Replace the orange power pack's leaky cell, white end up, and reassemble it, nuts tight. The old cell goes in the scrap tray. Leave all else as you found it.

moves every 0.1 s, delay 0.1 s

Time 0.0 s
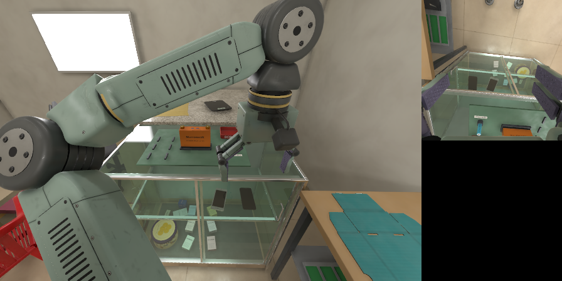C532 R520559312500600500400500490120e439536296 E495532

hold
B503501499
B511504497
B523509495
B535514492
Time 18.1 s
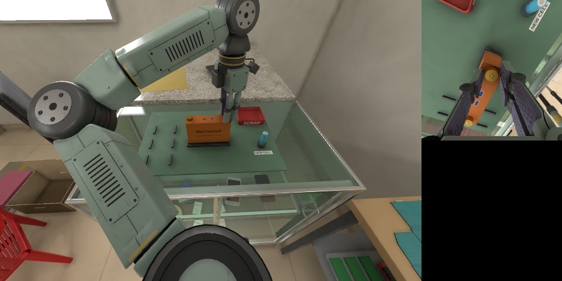C547 R508575350500600500537500407027e436544305 E497547

R500500500500557500500e499501500
R500500500500557500500e500501501
R500500500500556500500e499499499
R500500500500557500500e500501500
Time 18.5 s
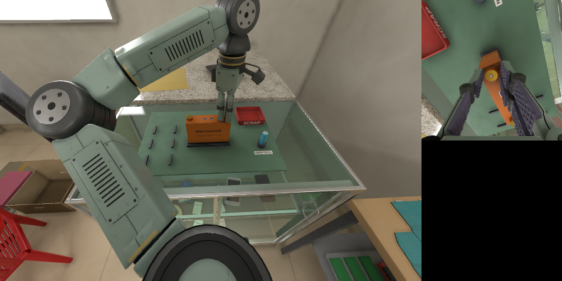C547 R508574350500600500446500416027e436544306 E497547

R500500500500557500500e500501500
R500500500500558500500e500500500
R500500500500557500500e500501501
R500500500500556500500e500499500
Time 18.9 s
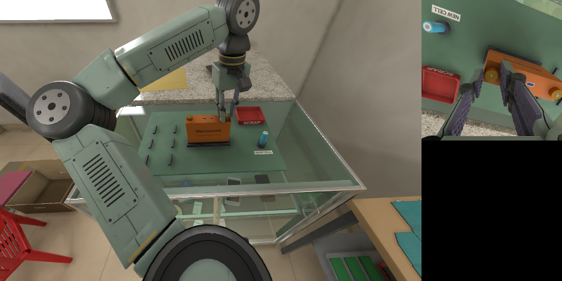C547 R508574350500600500404500473027e436544305 E497547

R500500500500557500488e501504503
R500500500500556500500e501506504
R500500500500549500500e500504502
R500500500500510500500
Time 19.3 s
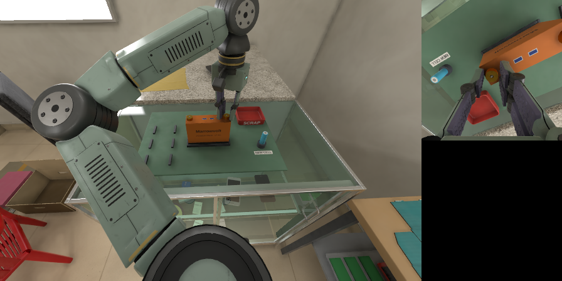C547 R508575350500600500415500552022e436546306 E497547

R500500500500469500500
R500499500500448500500
R500499500500443500500
R500499500500443500500
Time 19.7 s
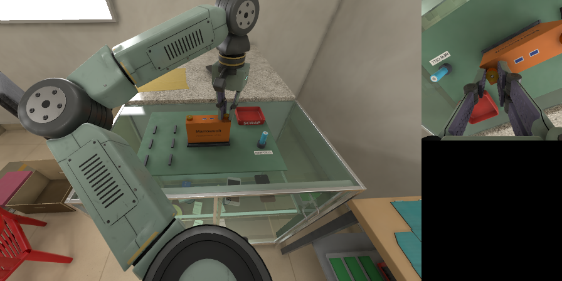C547 R508575350500600500405500532018e436541303 E497547

R499499500500442500500e502487492
R499499500500443500500e501499500
R499500500500444500500e500502502
R500500500500444500500e501499500
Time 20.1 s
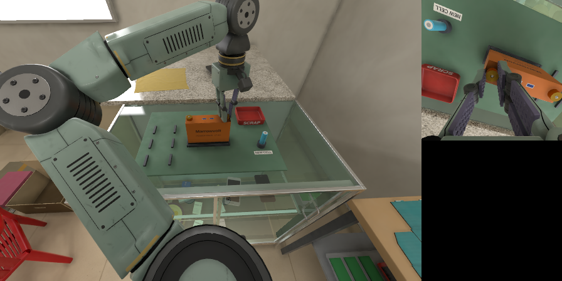C547 R508574350500600500413500451018e436536300 E497547

R500500500500443500500e501499500
R499500500500442500500e501500501
R499499500500443500500e500501501
R499499499500443500500e500500500
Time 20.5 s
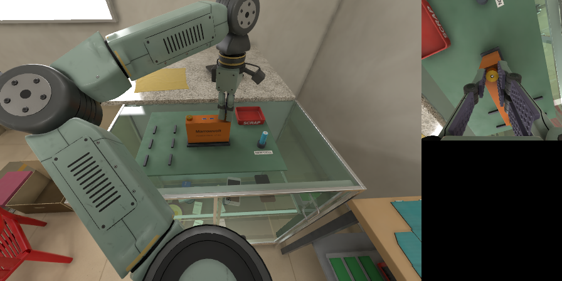C547 R508575350500600500477500403018e436536300 E497547

R500500499500443500500e501500500
R500500500499442500500e501499500
R500500500499442500500e501500501
R500499500500443500500e500500501
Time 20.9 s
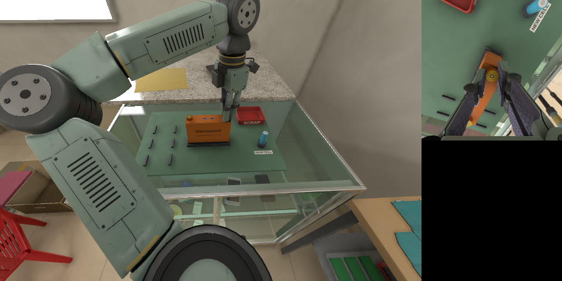C547 R508574350500600500556500417018e436536300 E497547

R500499500500444500500e500500500
R500499500500443500500e500500500
R500499500500442500500e500500500
R500499500500443500500e500499500
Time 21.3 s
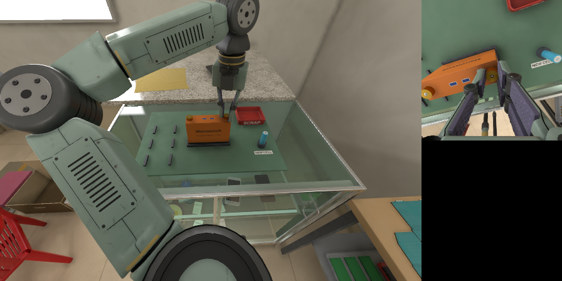C547 R508574350500600500600500497018e436536300 E497547

R501500500500443500500e500500500
R501499500500442500500e500500500
R501499500500443500500e500500500
R500499500500444500500e500500500
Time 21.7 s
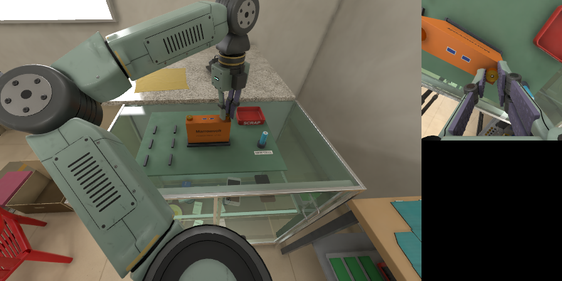C547 R508574350500600500577500564018e436536300 E497547

R500500500500443500500e501495496
R500500500500442500500e501494496
R500499500500447500500e502490494
R500499500500466500500
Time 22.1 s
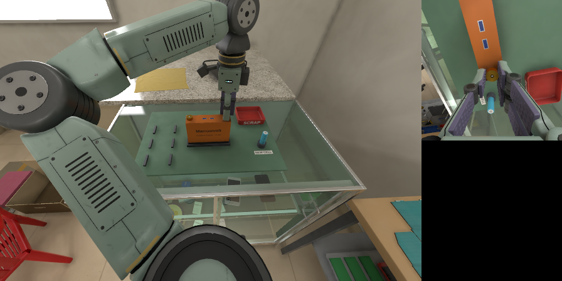C547 R508574350500600500504500600018e437534299 E497547

hold
hold
R500500500500500500500
hold
R500500500500504500510
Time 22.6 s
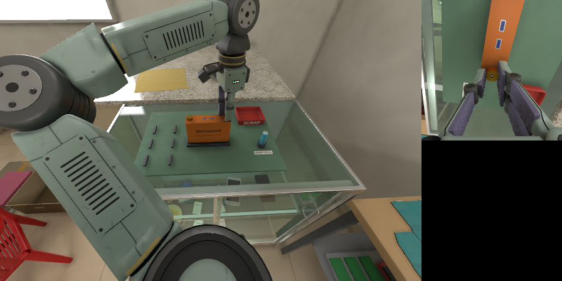C547 R508574350500600500475500597018e437532297 E497547

R500500500500523500509
R500500500500544500500
R500500500500555500500e498527518
R500500500500557500500
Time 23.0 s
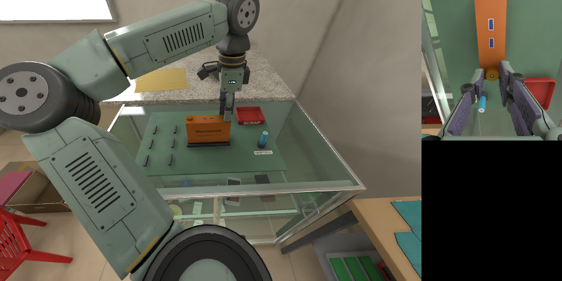C547 R508574350500600500506500600027e436536300 E497547

R500500500500557500500
R500500500500556500500e501509507
R500500500500556500500e500499500
R500500500500556500500e501500501
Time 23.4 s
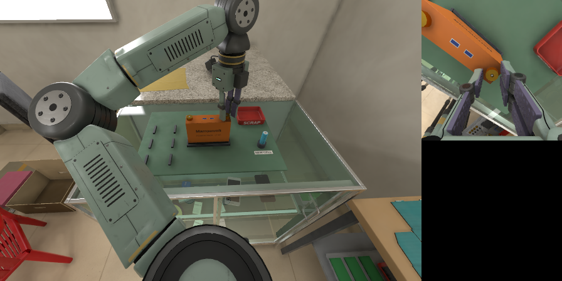C547 R508574350501600500578500562027e436545306 E497547

R500500500500557500500e500500500
R500500500500558500500e500496497
R500500500501557500500e500498499
R500500500501556500500e500499499
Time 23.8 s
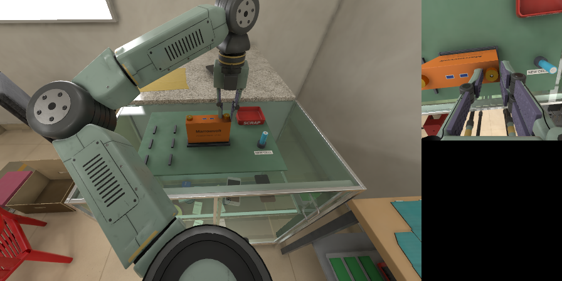C547 R508574350500600500597500474027e436544305 E497547

R500500500500557500500e500501501
R500500500500558500500e500500500
R500500500500556500500e500499500
R499501500500557500500e500502501
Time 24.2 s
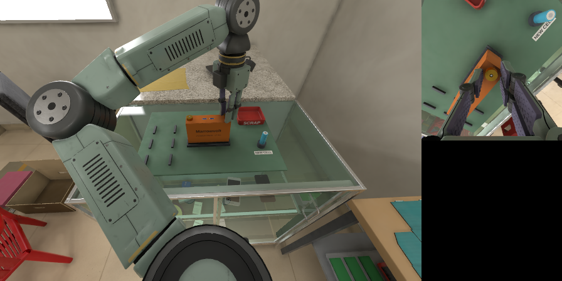C547 R508574350500600500555500417027e436544305 E497547

R500500500500557500500e500500500
R500500500500557500500e501501501
R500500500500558500500e500500500
R500500500500556500500e500500500
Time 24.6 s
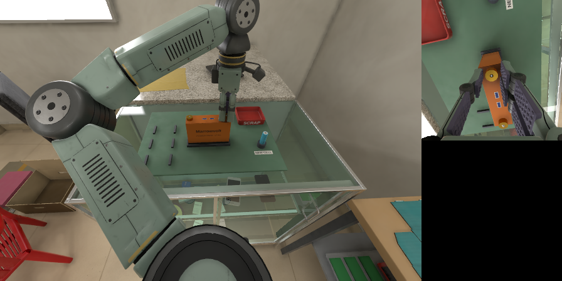C547 R508574350500600500465500406027e436545306 E497547

R500500500500556500500e500501501
R500500500500557500500e500500500
R500500500500557500500e500502501
R500500500500556500500e500500500
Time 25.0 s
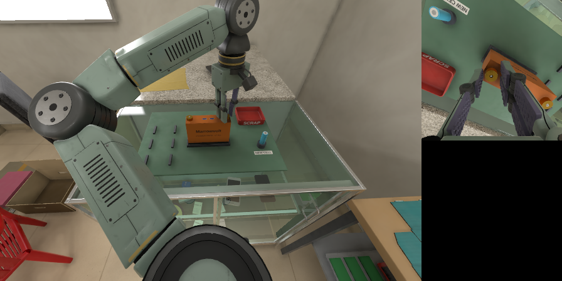C547 R508574350500600500411500454027e436545306 E497547

R500500500500556500500e500495497
R500500500500557500488e500501501
R500500500500556500500e501510506
R500500500500549500500e500505503
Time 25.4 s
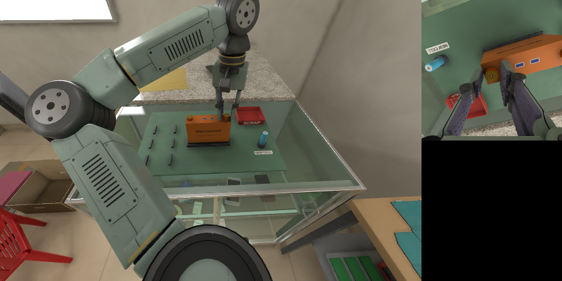C547 R508574350500600500406500533027e436545306 E497547

R500500500500511500500
R500499500500469500500e499480487
R500500500500448500500e500480487
R500500500500443500500
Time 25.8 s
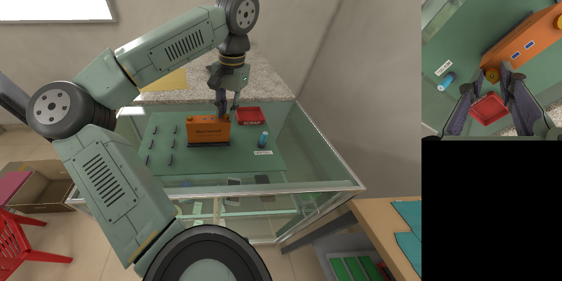C547 R508574350500600500414500551026e436543305 E497547

R500500500500442500500e501482488
R499500500500442500500e500492494
R499500500500443500500e500497497
R499500500500443500500e500500500
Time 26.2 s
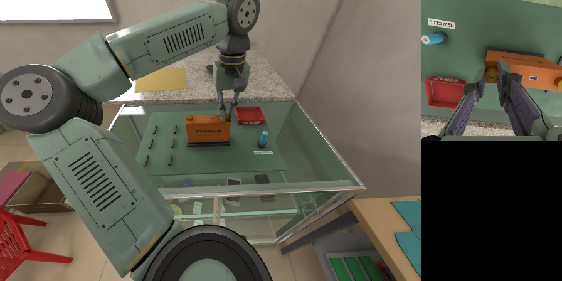C547 R508574350500600500405500470018e436536300 E497547

R499500500500443500500e500502502
R499500500500444501500e500499500
R499500500500444501500e501500501
R499500500500442500500e500497498
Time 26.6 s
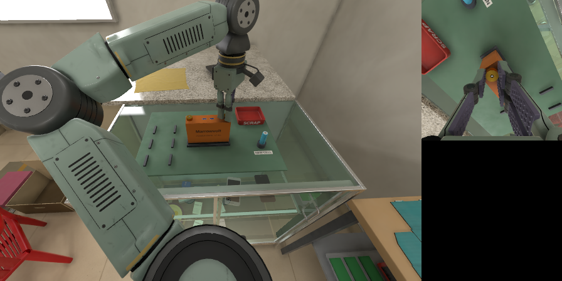C547 R508574350500600500457500410018e436536300 E497547

R500500500500443500500e500498498
R500500499500442500500e500502501
R500500500500443500500e500500500
R500500500500443500500e500499499
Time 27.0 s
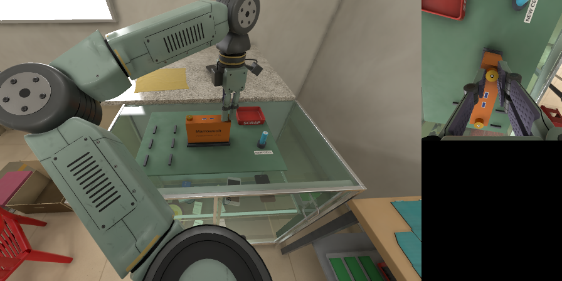C547 R508574350500600500538500408018e437536300 E497547

R500500500500444500500e500502502
R500500500500444500500e500500500
R500500500500443500500e500498499
R500500499500442500500e500502501
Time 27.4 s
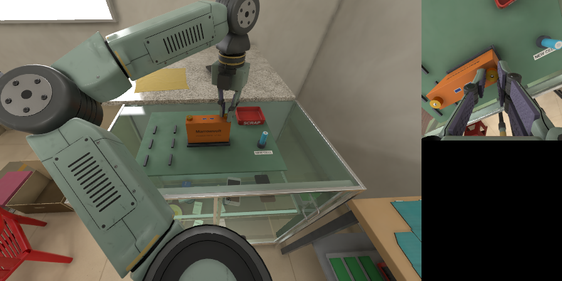C547 R508574350500600500594500465018e437536300 E497547

R500500500500442500500e500500500
R500500500500443500500e501499500
R500500500500443500500e500502502
R500500500500444500500e500500500
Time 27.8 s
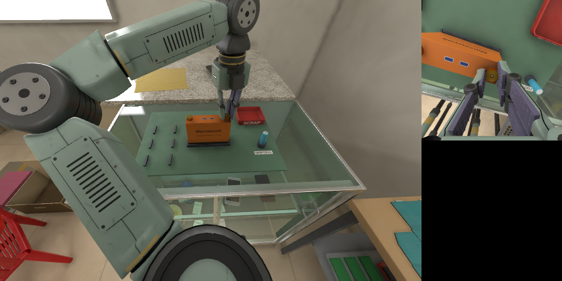C547 R508574350500600500588500547018e436535300 E497547

R500500500500443500500e501498499
R500500500500442500500e500501501
R500500500500443500500e501495497
R500500500500448500500
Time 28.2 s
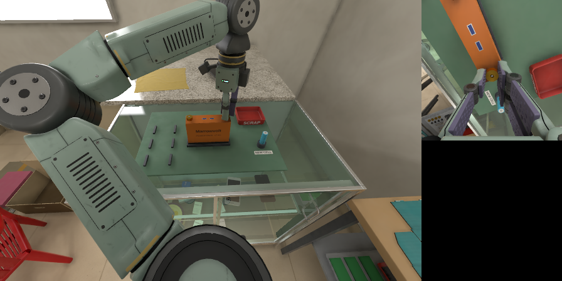C547 R508574350500600500525500597018e436536300 E497547

R500500500500467500500
R500500500500486500500
hold
hold
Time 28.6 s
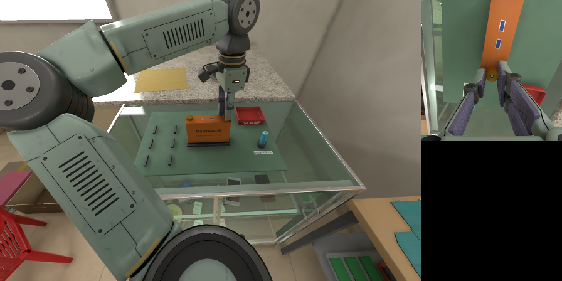C547 R508574350500600500475500597018e437531297 E497547

R500500500500522500510
R500500500500543500509e496523515
R500500501500552500500
R500500501500553500500
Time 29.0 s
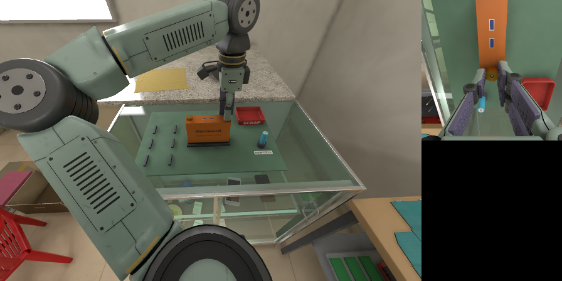C547 R508574350500600500504500600022e437535300 E497547

R500500500500553500500
R500500499500552500500e500515510
R500500500500552500500e501508506
R500500500500552500500e501499500
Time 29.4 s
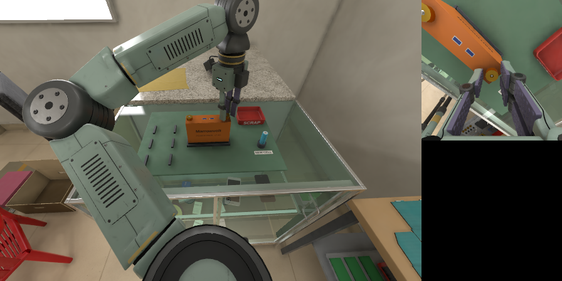C547 R508574350500600500573500568027e436544305 E497547

R500500500500553500500e500500500
R500500500500553500500e500498499
R500500500500553500500e500497498
R500500500500553500500e500500500
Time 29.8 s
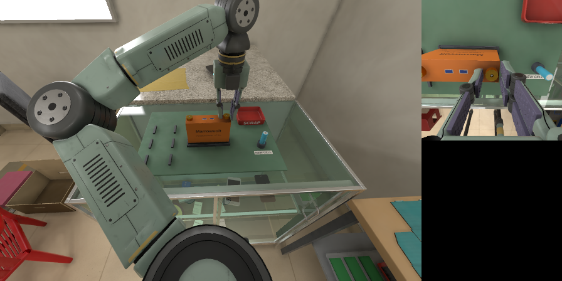C547 R508574350500600500600500499027e436544306 E497547

R500500500500552500500e500501501
R500500500500553500500e500503502
R500500500501552500500e500499499
R500500500500554500500e500500500
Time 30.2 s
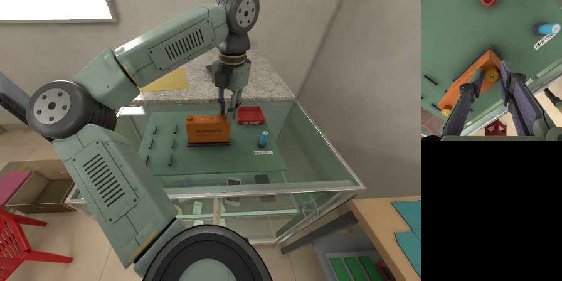C547 R508574350500600500571500429027e436545306 E497547

R500500500500553500500e500498499
R500500500500554500500e499498498
R500500500500553500500e500500500
R500500500500552500488e500505503
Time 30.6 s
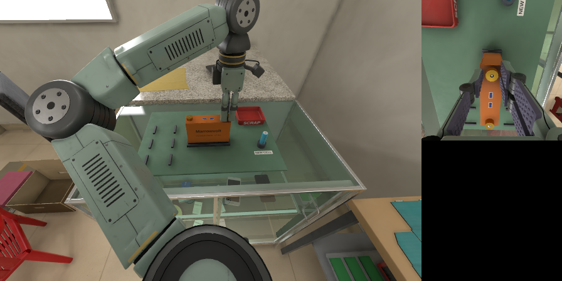C547 R508574350500600500500500400027e436544305 E497547

R500500500500553500500e500499499
R500501500500546500500e500499499
R500500500500510500500
R500500500500471500500
